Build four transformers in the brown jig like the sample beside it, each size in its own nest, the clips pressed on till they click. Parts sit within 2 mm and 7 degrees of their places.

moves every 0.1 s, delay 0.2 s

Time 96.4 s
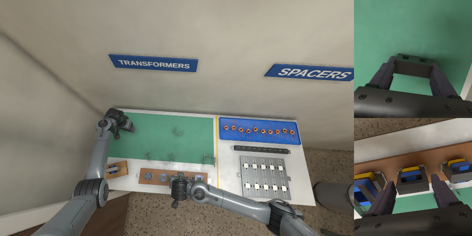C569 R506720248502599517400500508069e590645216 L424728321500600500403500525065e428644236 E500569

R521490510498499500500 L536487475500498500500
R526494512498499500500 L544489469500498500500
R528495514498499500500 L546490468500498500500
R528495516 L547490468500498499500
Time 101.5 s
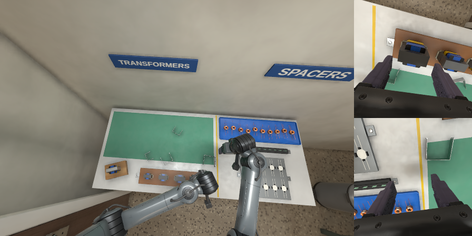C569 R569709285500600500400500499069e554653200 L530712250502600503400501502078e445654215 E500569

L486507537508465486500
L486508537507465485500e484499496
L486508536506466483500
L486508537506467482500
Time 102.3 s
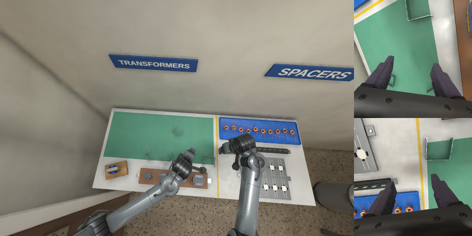C569 R569705282500600500400500500069e554649196 L518713280524589538461545420073e435650204 E500569

R477512498495505502500 L485508535501472474500e519499485
R477518496495505501500 L486509535500473473500e520499492
R478521494495505500500 L486509534499474472500e519499500
R479523493494505500500 L487508534498475470500e518499506
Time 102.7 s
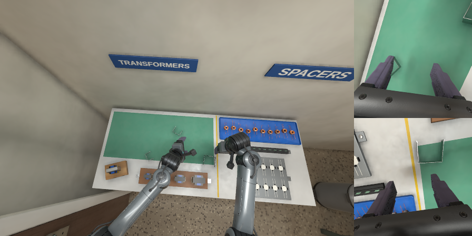C569 R562708281498600495400498505073e554649197 L511716296533577554519551416073e442650196 E500569

R482523492494505500500 L487508533497476469500e517500512
R485521492495504500500 L488508530497479469500
R490517492497503500500 L491507523497483473500
R493513494498502500500 L494506515497487478500
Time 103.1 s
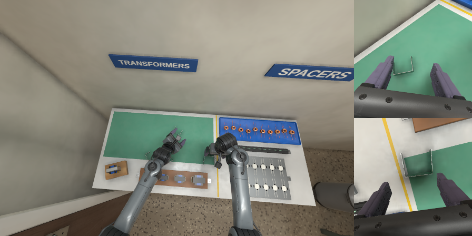C569 R553718278497599486401499513090e557650199 L505720311542562567568528432073e450649198 E500569

R497507497 L497503507499492487500
hold
R500500500 L500500500
hold
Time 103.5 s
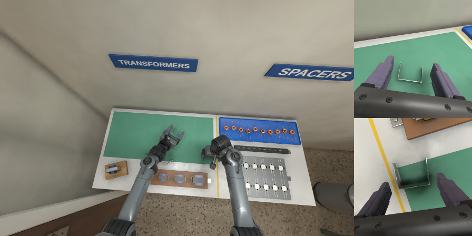C569 R550723276497598483401500516090e559650199 L502723318546550574585500447073e454649204 E500569

L500500500499500501500
L500502500496500503500
L500503499492501505500
L500503499491501506500
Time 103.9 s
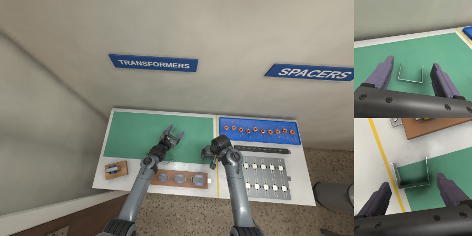C569 R550724276497598483401500516090e559650199 L502723318545550574585500448073e454649204 E500569

L499504499491500506500
L499507498494500504500
L500508499
L499510500
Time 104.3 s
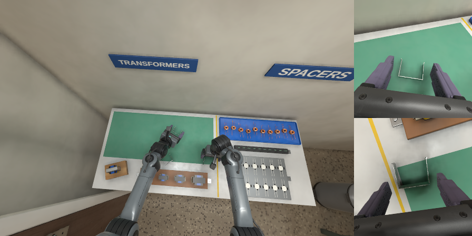C569 R550724276497598483401500516090e559650199 L502724318541564566585500447073e456649205 E500569

L500510500
L500507500
L500504500500500500460
L500503500500500500460
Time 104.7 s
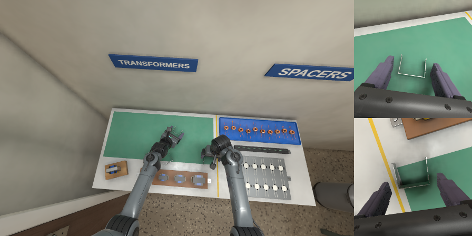C569 R550723276497598483401500516090e559650199 L502729318540564565585500447073e456649207 E500569

L500501500500500500460
hold
hold
hold
hold
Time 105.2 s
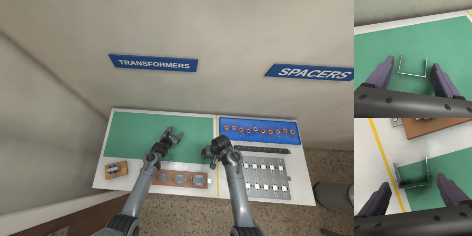C569 R550724276497598483401500516090e559650199 L502730318540564565585500447073e456649208 E500569

L500500500500500500460
L500500500500500500460
L500500500500500500490
L500499500500500500490
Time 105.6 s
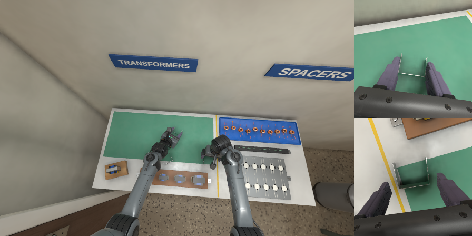C569 R550724276497598483401500516090e559650199 L502730318540564565585500447050e456649208 E500569

L500494500500500500490e496500497
L500487499501501501500
L497484492505508510500
L495482484509516520500
L493483475511520526500
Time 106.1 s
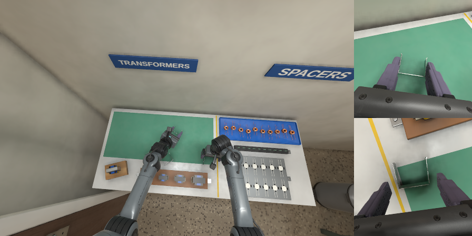C569 R550724276497598483401500516090e559650199 L502726317540564565583504445050e455649206 E500569

L492485470512521528500
L491487466512522528500e465498476
L491489465511523528500e462497480
L490490465510523528500e464496484
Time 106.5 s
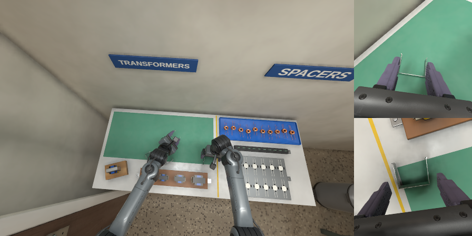C569 R550724276497598483401500516090e559650199 L499719308534568565559538429050e445649195 E500569

L490491466510523528500
L490492466509524528500
L490493465508524529500
L491493465508524529500
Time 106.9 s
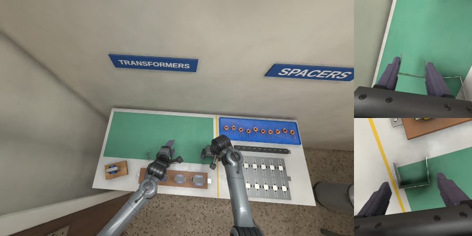C569 R550723276497598483401500516090e559650199 L494714290527571565501567426050e429647187 E500569

L491494464507524529500
L490494464506525528500
L490494465506525528500e482493498
L490495465505525529500
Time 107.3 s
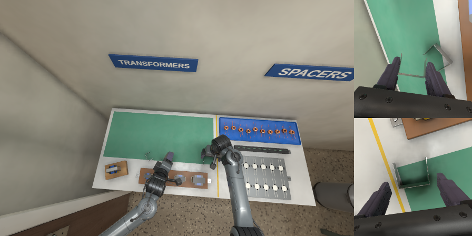C569 R550723276497598483401500516090e559650199 L490711274519574565446563444050e418644183 E500569

L490496465504525529500
L491498467504525529500
L491500470503525528500
L493502477502522524500
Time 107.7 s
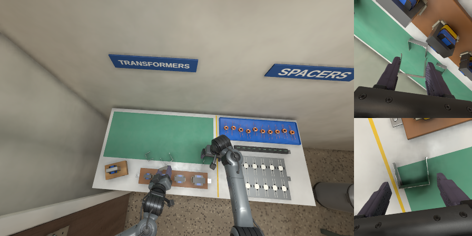C569 R550724276497598483401500516090e559650199 L485708258511576564409533477050e411641181 E500569

L496503484502517519500
L498503492501509511500
L500501498500503504500
L500500501
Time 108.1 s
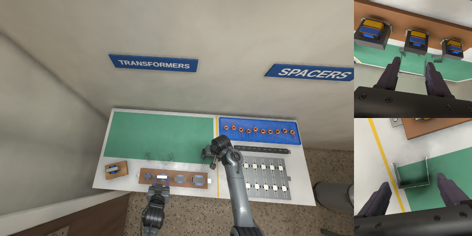C569 R550724276497598483401500516090e559650199 L482709248505576564400501506050e411640179 E500569

hold
R500501500
R500507500
R500513500
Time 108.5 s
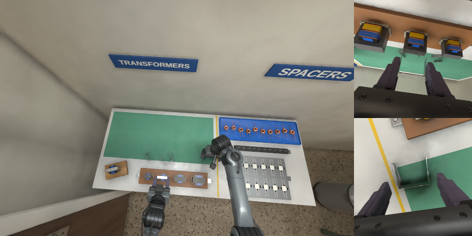C569 R550724276497598483401500516090e559650199 L482710248504577564400500507050e411640179 E500569

R500515499
R500514500500501500500
R500510500
R500506500500500500460
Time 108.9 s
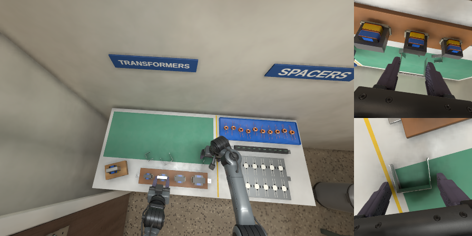C569 R550729276497598483401500516090e561650200 L482710248505577564400500507050e411640179 E500569

R500502500500500500460
R500500500500500500460
R500500500
R500500500500500500460
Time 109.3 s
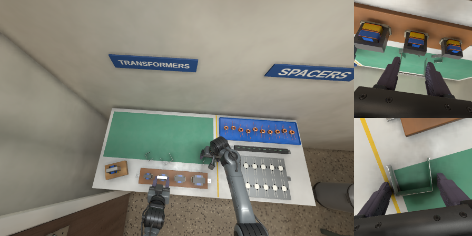C569 R550731276497598483401500517086e563650202 L482710248505577564400500507050e411640179 E500569

R500500500500500500460
R500499500500500500490
R500494500500500500490 L500502500499500500500
R498487500501500500490 L500505499
R490479500505500503500 L500506500
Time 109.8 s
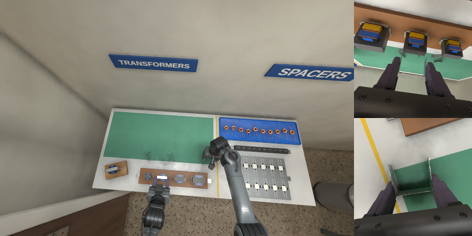C569 R550731276497598483401500517067e563650202 L482710248505577564400500507050e411640179 E500569

R481474500509501507500 L500507500
R472474501515502509500 L500509499
R469476502519503510500 L500511500e499502506
R471479501522503509500 L500513500
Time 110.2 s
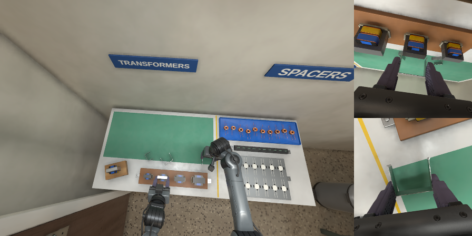C569 R547728279494599488401496516067e558653199 L482715252504577564400500507050e412644182 E500569

R474481502523503508500 L500513500
R479483499524503506500 L501513500
R482484497525504504500 L500512501
R488485494526504501500 L500510501
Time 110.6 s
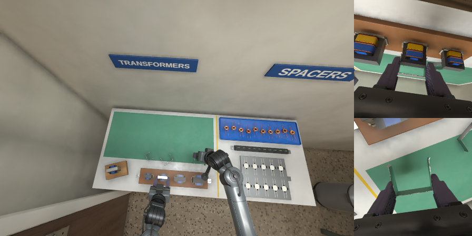C569 R534714277480596518404477517067e564645179 L482717248504577564400500507050e412641181 E500569

R493486491526504498500 L499509501
R499488487525504495500 L500508502
R503489484525505493500 L500512503
R506489481524505491500 L500512503
